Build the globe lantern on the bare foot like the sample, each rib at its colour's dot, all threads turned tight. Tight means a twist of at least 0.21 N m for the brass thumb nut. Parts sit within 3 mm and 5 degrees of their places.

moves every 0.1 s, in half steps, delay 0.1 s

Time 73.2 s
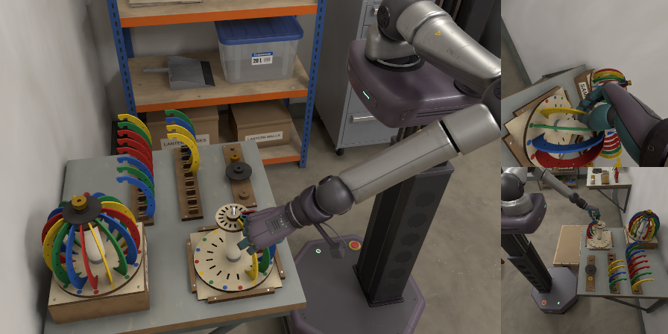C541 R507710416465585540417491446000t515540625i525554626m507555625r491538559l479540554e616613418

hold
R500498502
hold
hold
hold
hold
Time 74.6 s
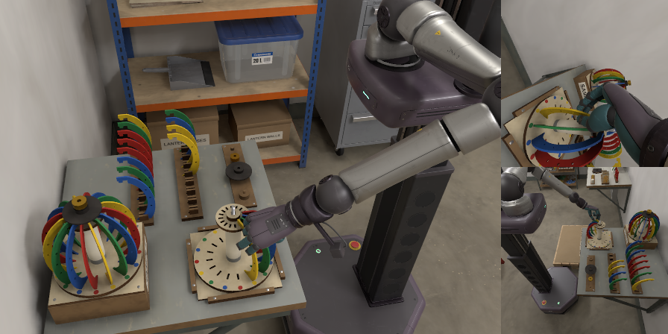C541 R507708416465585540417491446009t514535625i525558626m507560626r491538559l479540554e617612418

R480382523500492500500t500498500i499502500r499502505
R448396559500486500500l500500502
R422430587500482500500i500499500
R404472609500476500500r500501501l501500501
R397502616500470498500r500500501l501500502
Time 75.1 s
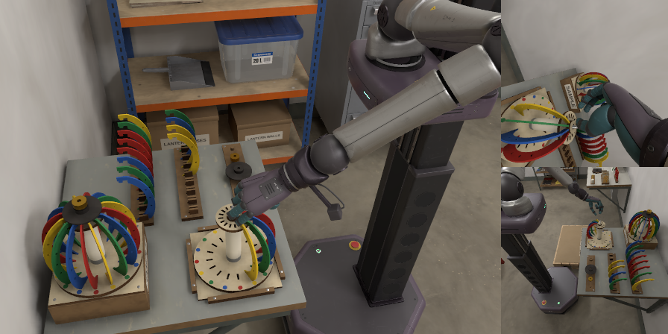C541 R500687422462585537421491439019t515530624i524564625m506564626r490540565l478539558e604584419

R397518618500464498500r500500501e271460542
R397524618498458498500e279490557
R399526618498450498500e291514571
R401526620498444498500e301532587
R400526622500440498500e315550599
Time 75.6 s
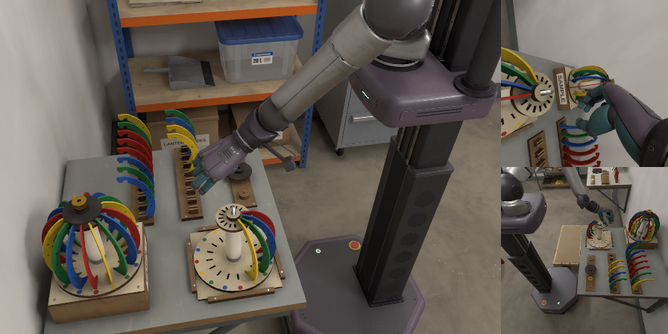C541 R477690447454585526441492420018t515530624i524563626m506564626r490540566l479539560e556575429

R400526624500436498500e332566606
R398528626501434496500e349580614
R398528626501432496500e366592621
R398528626501434496500
R400528622502438498500
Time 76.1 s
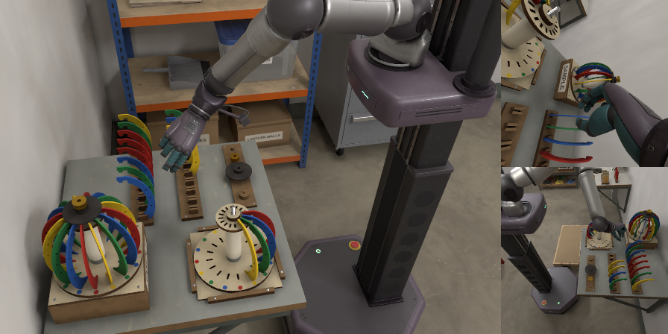C541 R455696471448585502484493402018t515530624i524563626m506564626r490540566l479539560e521588452

R410528610502446498500
R423530591502458498500
R444530560500474500500
R463530533
R478524511500496502500
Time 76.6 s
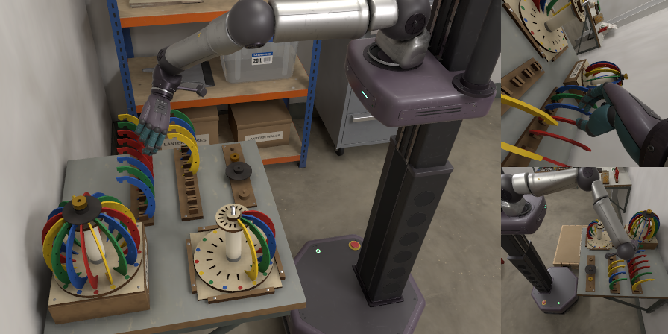C541 R436703493453587485521494402018t515530624i524563626m506564626r490540566l479539560e505608479

R490518502
hold
hold
R500500500
hold
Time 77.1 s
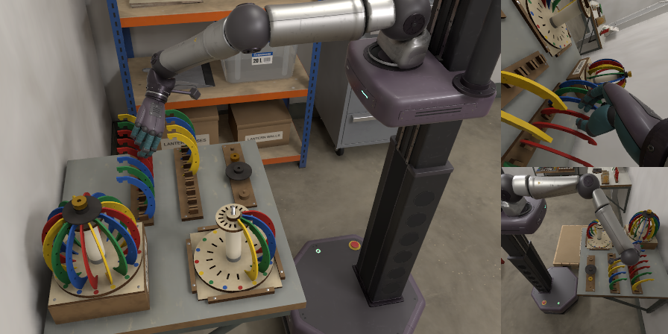C541 R433707494452586484522494403018t515530624i524563626m506564626r490540566l479539560e504612483

hold
R496510497t500505500i500494500m500495500
R491520495
R491524495t500505500i500494500m500494500
R492518497500500500500t500505500i500494500m500494500
Rt500504500i500494500m500494500
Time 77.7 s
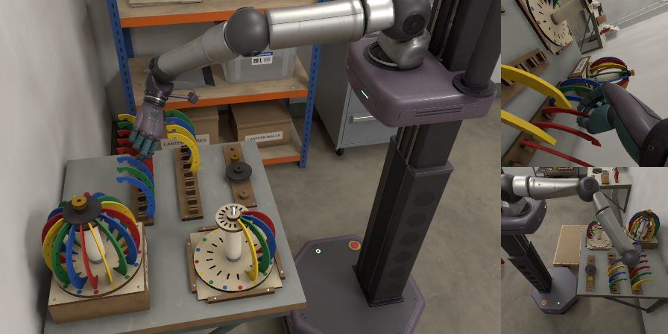C541 R431710493452586484522494403007t515535624i524557626m506558626r490540566l479539560e504615484

Rt500505500i500494500m500494500
Rt501501499i499497499m500499499
Rt501507498i498496498m500498498r500500499l500501499
Rt502512495i498495497m500496497r500500497l500500497
Rt502514495i498493497m500495497
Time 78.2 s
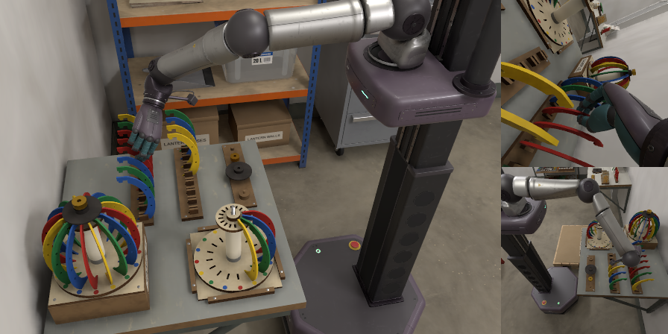C541 R431711493452586484523494403001t515537624i524553626m506553625r490540566l479539559e504616484

R502498500r500500497l501500497
Rt501512496r500500497
Rr500500497l501501498
Rm499495498r500500497l500500498
hold
Rr500501497l500500498
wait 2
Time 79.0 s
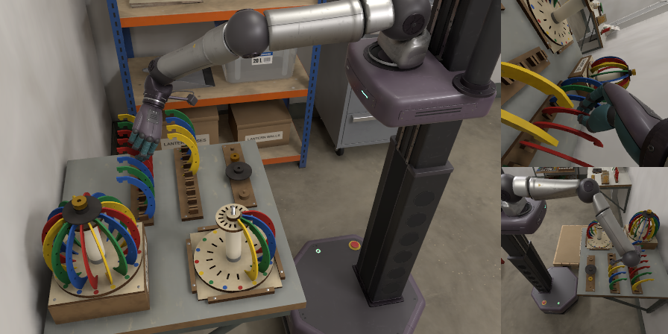C541 R431711493452586484523494403000t515539624i524553626m506553625r490540558l479539553e504616484

Rr500498500l500501499
hold
hold
Rr500499500
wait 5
R502490500
R502480500
R502462500
R504450501
R504440501
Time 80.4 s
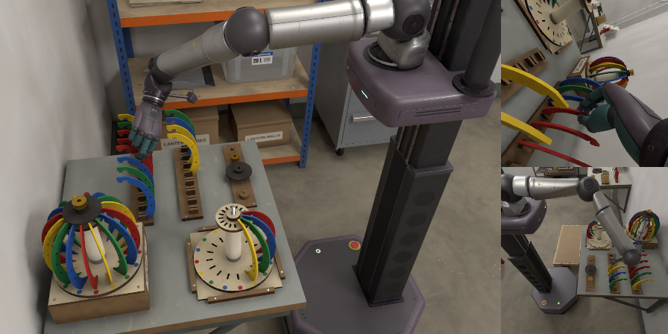C541 R431708493452586484523494403000t515539624i524553626m506553625r490538558l478540552e504614484

R504434501
R514422502500502500500
R526408504500506500500e516434462
R544386501500516500500
R561370487500528500500
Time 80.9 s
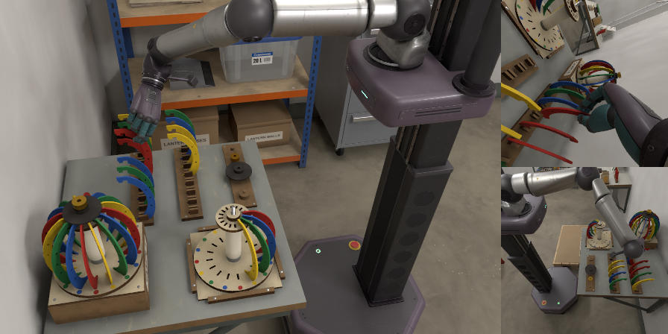C541 R433693493452586484521494402000t515539624i524553626m506553625r490538558l478540552e505602479

R577376459500540500500
R592400427500548498500
R597446394498554498500e619400373
R597486371500558498500e634426369
R592520362500564500500e643454374
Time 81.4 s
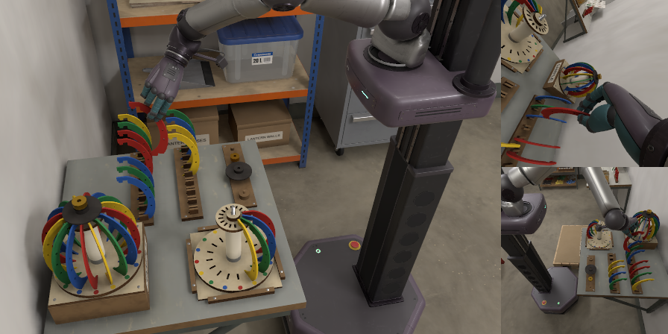C541 R448670483449586498493494400000t514539624i524553626m506553625r490538558l478540552e522576458

R588536360500566500500e649472383
R586546361500568500500e656492391
R582546361500570498500e663510400
R582548361500570500500
R580548359500570500500
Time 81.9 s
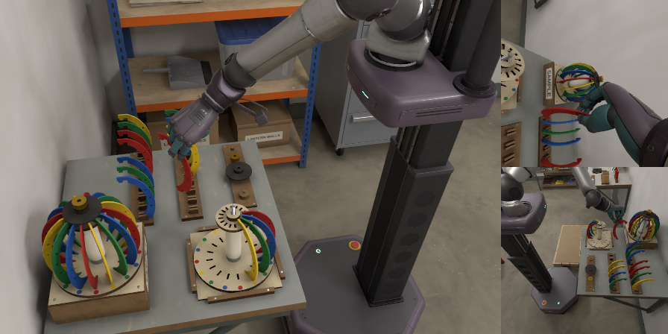C541 R466677453455586522446494416000t514539624i524553625m506553625r490538558l478540552e554571432

R580548359500566500500
R581548357500564500500
R581548357500560500500
R581548357500556500500
R582550361500548500500e582602480
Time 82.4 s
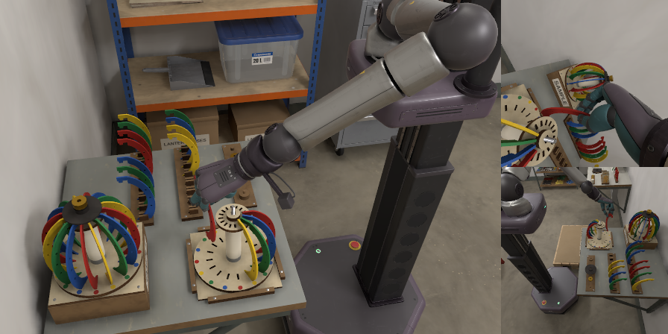C541 R484688423472587541413494452000t514539624i524553625m506553625r490538558l478540552e588585418

R580552377500542500500e554592488
R566554437500528502500e537572494
R545554507502516500500e529550498
R519542558500508500500e518524501
R502528569
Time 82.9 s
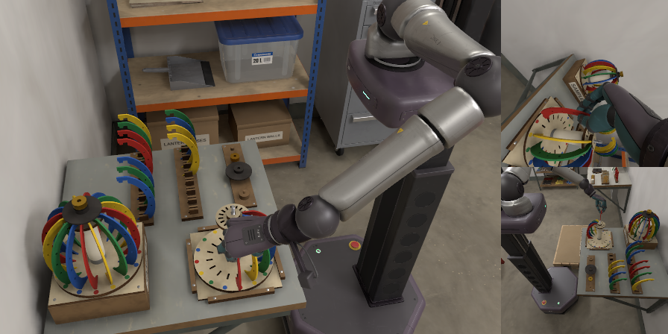C541 R499699403483587547403494478000t514539624i524553625m506553625r490538558l478540552e601603415

R494520554
R495520534
R498518516
R501514506
hold
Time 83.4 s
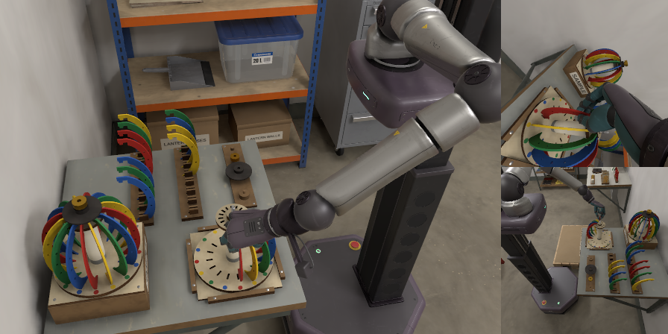C541 R499705413484587547402494479000t514539624i524553625m506553625r490538558l478540552e601606415

R502502502
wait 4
R499498504
hold
hold
R502500502502500502500
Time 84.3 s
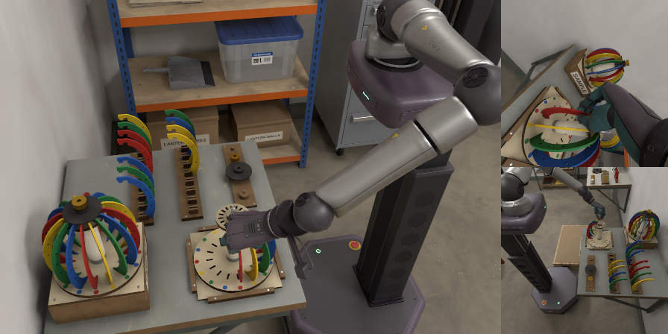C541 R499706413484587547402494479000t514539624i524553625m506553625r490538558l478540552e601607415

R501500504503502505500
R501502504
R499506504
R499508504
R500508502
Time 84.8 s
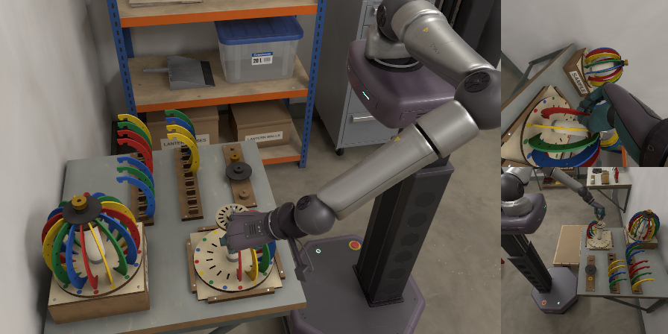C541 R499707413483586549402492480000t514539624i524553625m506553625r490538558l478540552e602609415

R502508502
R502508502
R502508502
R502508502
R502508502
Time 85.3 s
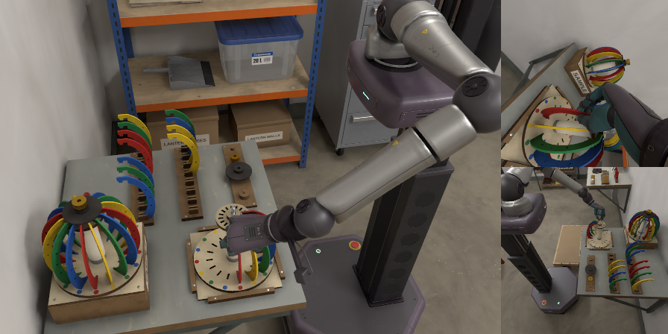C541 R499709413483586549402492480000t514539624i524553625m506553625r490538558l478540552e602611415

R501508504
R502506502
hold
hold
R502498502
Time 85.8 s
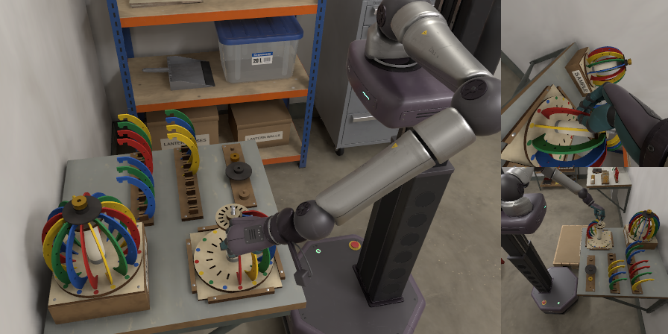C541 R499710413483586549402492480000t514539624i523553625m506553625r490538558l478540552e602612415

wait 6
Rt501505498i499497499m500498499
R501498504t500499500i500501500m500501500
R501496504t500498500i500502500m500502500
R500490502t500496500i500504500m500504500
R501464494500498502500t500492500i501510500m500509500r500500502l500500502
R498436490500496502500t501494500i500509500r500500503
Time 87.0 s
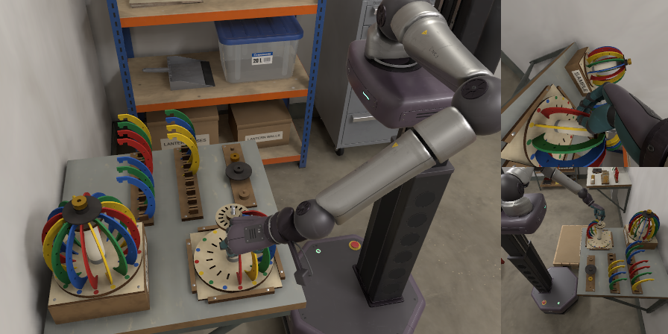C541 R499710413483586549402492480004t514536624i523555626m507556625r490538558l478540552e602611415

R479412507500490500500t501497500m500505500r500502506l500499505
R451410539500482500500
R420438575500468500500r500501503l500500503
R400476598500454500500r500500502l500500502
R394504607500442498500i500499500r500500502
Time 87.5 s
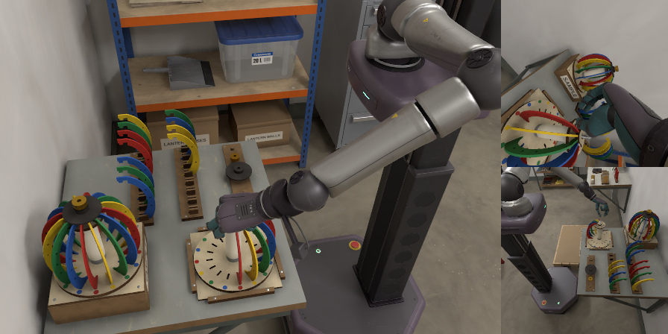C541 R492694417478586547405492470018t515530624i523564626m507564625r491540564l478540557e599598415

R399514606500432498500l501499502
R408514597500426500500
R417514590498422500500e337512532
R427512582498420500500e342528540
R431512580498420498500e344544551
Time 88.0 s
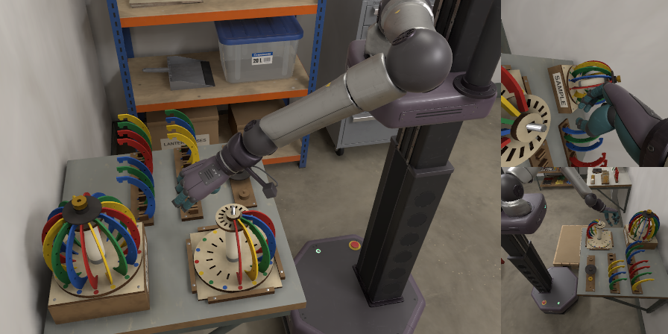C541 R469696438459585532431493428018t515530624i523563626m507564625r491540566l479539560e568593418

R434514577500422498500
R431514578500422498500
R429514578500422498500
R425514582500422498500
R425516580500428498500
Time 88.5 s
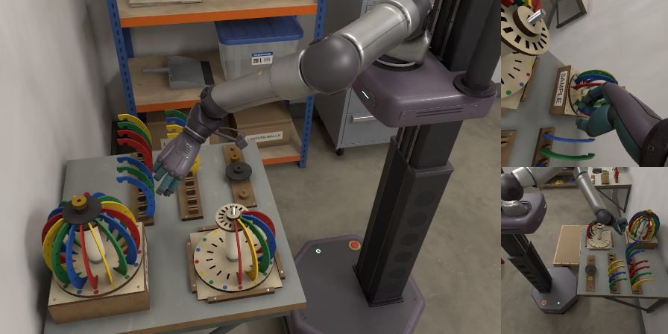C541 R454699453449586504482494402018t515530624i523563626m507564625r491540566l479539560e536604432

R430520572500438498500e399572614
R448526551500458498500e432564589
R465530529
R480524511
R489516504
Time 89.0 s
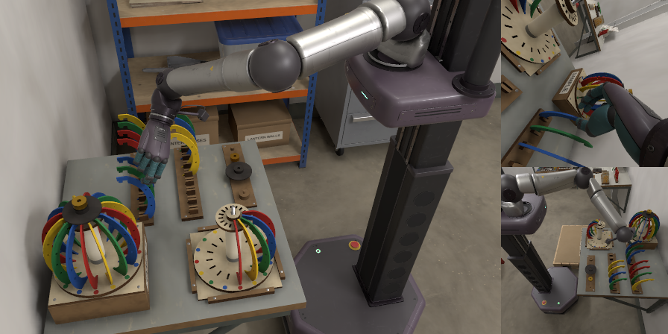C541 R440704466453587484522494403018t515530624i523563626m507564625r491540566l479539560e516617453

R496510501
hold
hold
hold
R496510499498498502500t500504500i500495500m500495500
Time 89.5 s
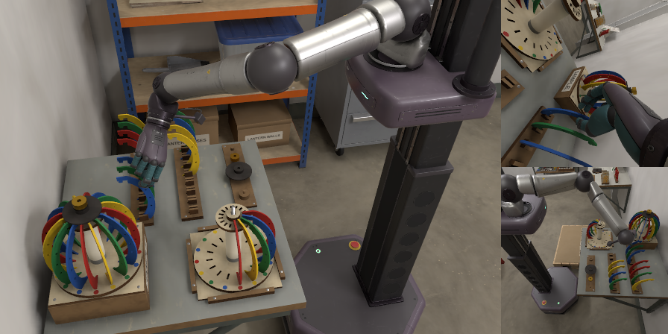C541 R439707466453587484522494403018t515530624i523563626m507564625r491540566l479539560e515619455

R490520498
R488524498i500494500m500495500
R490518498t500503500i500494500m500495500
Rt500503500i500494499m500495500
Rt500503500i500494499m500495500
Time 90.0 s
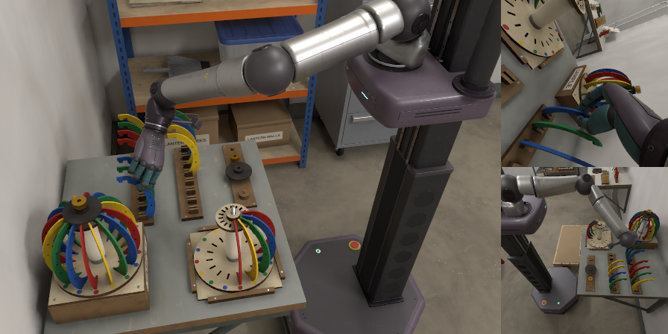C541 R436710465452586483523494403006t515535624i524555626m507556625r491540566l479539560e514622457

Rt500503500i500496500m500495500
Rt500502499i500499499m500499499
Rt501507497i499497498m499498498r500501498l500501498
Rt501512496i498495497m499497497r500500497l500500497
Rm499496498l501500497
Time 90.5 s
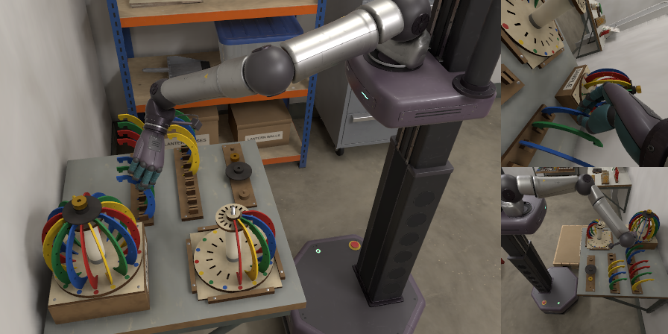C541 R436711465452586483523494403001t515537623i524553625m506553625r491540565l479539558e514622458

Rr500500497l501500497
Ri499494498m500495498r500500497
Rr499499498l500500498
Rr499499498
hold
Rr500499498
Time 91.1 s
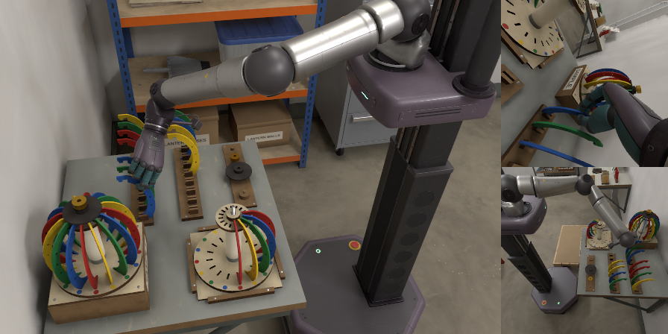C541 R436711465452586483523494403000t515538624i524552625m506553625r490539560l479539554e514622458

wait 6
R502490502
R502480502
R502462502
R502450502
R502440502
